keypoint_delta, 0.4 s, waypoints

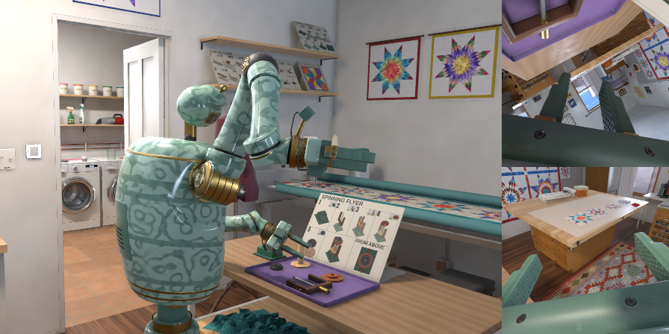R 235 84 916, 98 12 -16, -12 -25 -96, 110. L 193 457 1542, 86 37 -35, 51 -66 55, 35. Base. Camera 1411, 0 11 99, 100 -2 0

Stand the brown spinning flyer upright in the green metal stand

R500500500 L557503495453585473426540465
